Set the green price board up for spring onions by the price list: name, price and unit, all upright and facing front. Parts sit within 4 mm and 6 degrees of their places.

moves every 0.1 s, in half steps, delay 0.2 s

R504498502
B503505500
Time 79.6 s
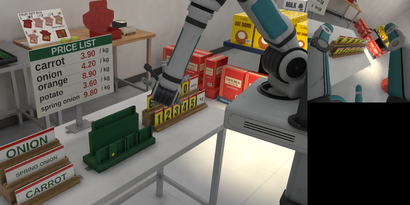C527 R516628536506529596597519488158t500410647i585472647m553573647r447573647l415472647e557519487

B509515500
R498500498 B515526501
B518529501
B514523500
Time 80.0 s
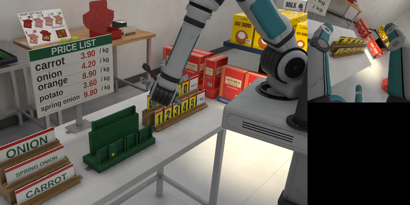C527 R513627535506529596597520488158t500410647i585472647m553573647r447573647l415472647e554519485

hold
hold
hold
hold
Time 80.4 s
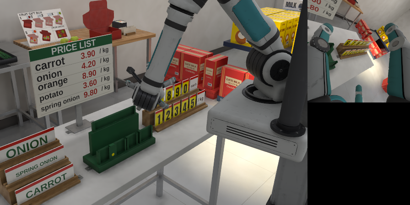C527 R502628530506529596597519488158t500410647i585472647m553573647r447573647l415472647e544519481

hold
hold
hold
hold
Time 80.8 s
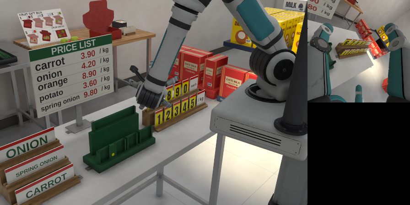C527 R503628531506529596597519488158t500410647i585472647m553573647r447573647l415472647e545519481

R504498502
Ri503499499l497499499
Ri511497495l489497495
Ri514496493l486496493
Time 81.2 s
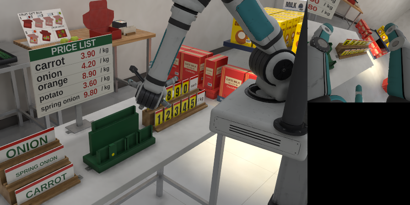C527 R503628531506529596597519488158t500410647i586472647m553573647r447573647l414472647e545519481

Ri522493485l478493485
hold
Ri512496490l488496490
Ri506498495l494498495
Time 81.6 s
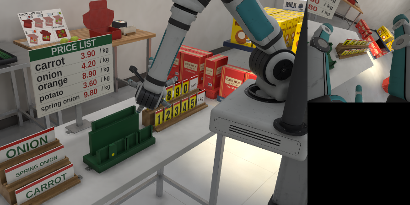C527 R503628531506529596597519488158t500410647i607466634m553573647r447573647l393466634e545519481

hold
Rt500501500
R494500497497506508500t500504500m498497500r502497500
R481504490494516519500t500507500m496494500r504494500
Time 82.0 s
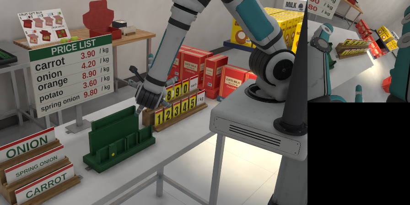C527 R503628531506529596597519488158t500410647i613464629m553573647r447573647l387464629e545519481

R473506486490524525500t500510500m494492500r506492500
R471506487490526527500t500510500m494491500r506491500
R471504487490524527500t500508500m494491500r506491500
R471504487490524527500t500506500m494491500r506491500
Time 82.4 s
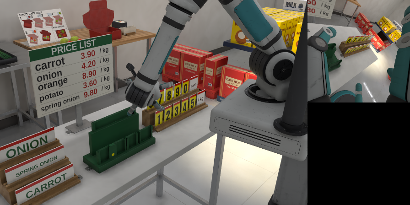C527 R499629528513535593592531475145t500420647i613464629m547565647r453565647l387464629e543520481

R471504487489524529500t500505500m493491500r507491500
R471506487489524529500t500506500m493491500r507491500
R471506487490524527500t500507500m493491500r507491500
R471504487490524527500t500508500m494491500r506491500
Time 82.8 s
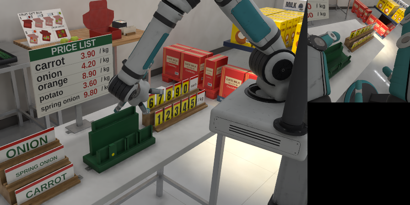C527 R491631525522547586575548455119t500429647i613464629m539553647r461553647l387464629e540522482

R471504487490524527500t500508500m493491500r507491500
R473504486488524527500t500508500m493491500r507491500
R473506486490526527500t500508500m493491500r507491500
R471504487490526527500t500508500m493491500r507491500
